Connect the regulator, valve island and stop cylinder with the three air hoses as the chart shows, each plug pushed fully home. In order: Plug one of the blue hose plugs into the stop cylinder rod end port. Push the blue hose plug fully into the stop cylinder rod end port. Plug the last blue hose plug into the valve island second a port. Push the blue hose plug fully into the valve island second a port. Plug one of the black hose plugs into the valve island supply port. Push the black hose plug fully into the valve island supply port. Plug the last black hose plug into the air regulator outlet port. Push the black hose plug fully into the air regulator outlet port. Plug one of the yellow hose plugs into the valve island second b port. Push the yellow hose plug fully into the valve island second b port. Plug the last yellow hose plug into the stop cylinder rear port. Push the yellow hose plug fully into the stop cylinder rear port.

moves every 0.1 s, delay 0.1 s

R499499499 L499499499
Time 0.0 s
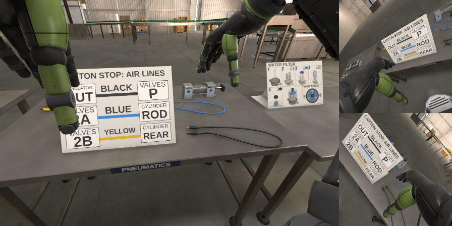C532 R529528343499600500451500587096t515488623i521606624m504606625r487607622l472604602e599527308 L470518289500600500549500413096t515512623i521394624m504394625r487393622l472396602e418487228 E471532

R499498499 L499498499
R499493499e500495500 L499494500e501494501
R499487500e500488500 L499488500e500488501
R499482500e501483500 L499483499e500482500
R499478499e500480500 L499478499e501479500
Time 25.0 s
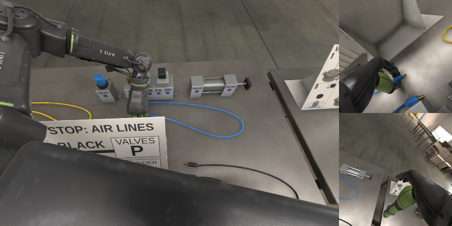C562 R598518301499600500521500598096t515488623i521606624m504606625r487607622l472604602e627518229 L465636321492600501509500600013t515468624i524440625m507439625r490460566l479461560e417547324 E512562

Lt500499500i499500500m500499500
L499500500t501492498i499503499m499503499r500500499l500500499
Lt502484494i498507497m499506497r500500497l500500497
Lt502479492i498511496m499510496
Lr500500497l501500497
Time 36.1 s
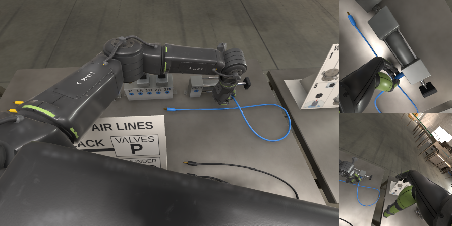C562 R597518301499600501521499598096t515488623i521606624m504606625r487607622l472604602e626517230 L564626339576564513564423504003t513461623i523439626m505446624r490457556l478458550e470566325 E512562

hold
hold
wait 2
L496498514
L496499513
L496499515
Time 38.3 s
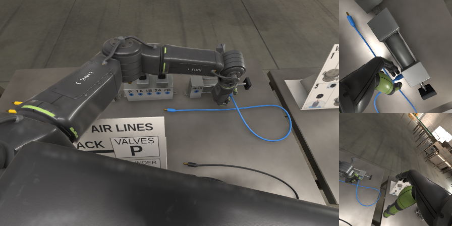C562 R597518301499600500521500598096t515488623i521606624m504606625r487607622l472604602e627517229 L563626339576563515564423504023t516473624i524435626m507435626r490460566l478461558e469566324 E512562

hold
L499498499e503490501
Le505478503
Le507473503
Le508475501
Le508476500
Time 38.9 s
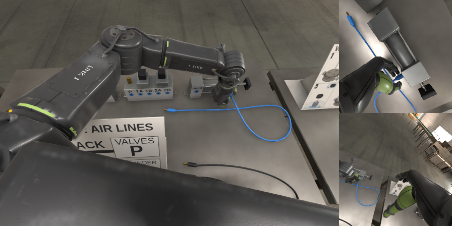C562 R597518301499600500521500598096t515488623i521606624m504606625r487607622l472604602e627517229 L563626339576563515564423504021t515471624i524435626m506435625r490460566l478461559e471558325 E512562

Le507481499
hold
hold
hold
hold
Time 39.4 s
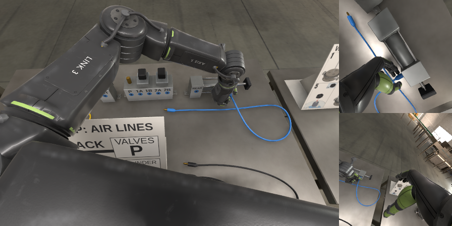C562 R597518301499600501521500598096t515488623i521606624m504606625r487607622l472604602e627517229 L563626339576563515564423504021t515471624i524435626m506435625r490460566l478461559e473551325 E512562

hold
L497497498
L494495496
L492490495e490502503
L490485494e487505504
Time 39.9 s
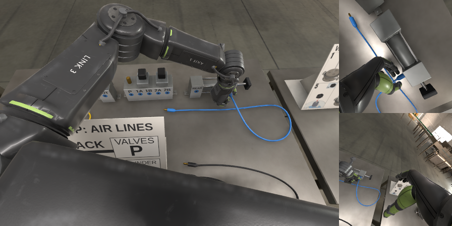C562 R597518301499600500521500598096t515488623i521606624m504606625r487607622l472604602e626517229 L561625338576564515564423503021t515471624i524435626m506435625r490460566l478461559e472550325 E512562

L487481492500497502500e489501503
L484478492500494504500
L479479492499488507500
L474484491497482511500
L468488491495476514500
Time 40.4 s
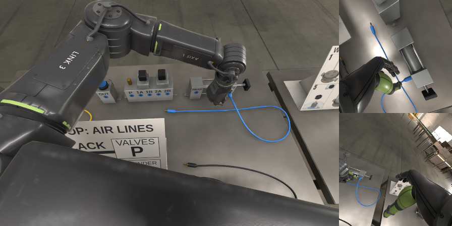C562 R597520301499600500521500598096t515488623i521606624m504606625r487607622l472604602e627518228 L552617334567570524569429514021t515471624i524435626m506435625r490460566l478461559e466549327 E512562

L463494491493472517500
L461497492491471517500
L460498494490471516500
L460498495488470515500
L459498495486470513500
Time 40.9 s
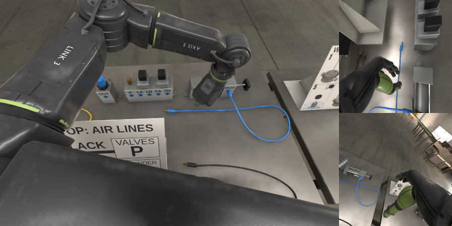C562 R597520301499600501521500598096t515488623i521606624m504606625r487607622l472604602e627518228 L531615331527589536567456559021t515471624i524435626m506435625r490460566l478461559e466545327 E512562

L459499495484470511500
Re499501500 L459500496483470509500e476504504
L462501497484472507500
L465503497486476505500
L473508497488482503500
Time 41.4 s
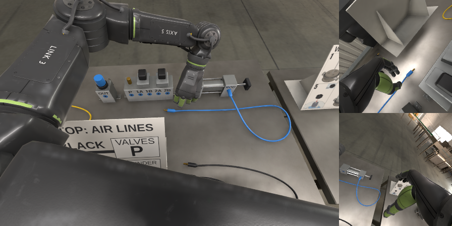C562 R597519301499600500521500598096t515488623i521606624m504606625r487607622l472604602e627518228 L509615328496599513529489595021t515471624i524435626m506435625r490460566l478461559e453547329 E512562

L481512498492487502500
L490511499496493501500
L496509499
hold
L499501499500500500500
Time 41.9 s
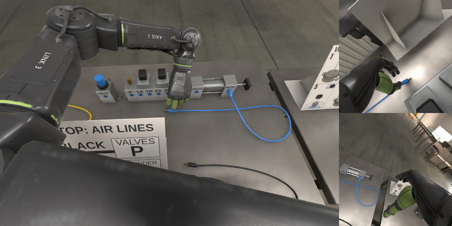C562 R598519301499600500521500598096t515488623i521606624m504606625r487607622l472604602e627518228 L502621327492600501513500599021t515471624i524435626m506435625r490460566l478461559e445552329 E512562

hold
hold
L498506499500499500500t500503500i500497500m500497500
L499515499
L499522499500499500500
L499524499500499499500
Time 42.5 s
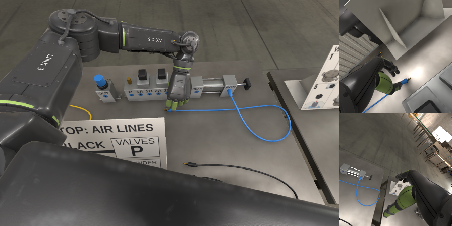C562 R597519301499600501521500598096t515488623i521606624m504606625r487607622l472604602e627518228 L502624327492600501511500599025t515473624i524433626m506433625r490460566l478461559e445555329 E512562

L498522499
L499517499
L499512499
L499508499
L499504499
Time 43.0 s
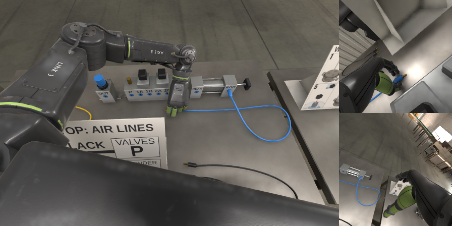C562 R597519301499600500521500598096t515488623i521606624m504606625r487607622l472604602e627518228 L502635327492600500510501599027t515474624i524432626m506432625r490460566l478461559e447561328 E512562

hold
hold
Lt500495500i500506500m500505500
hold
Lt500495500i500506500m500505500
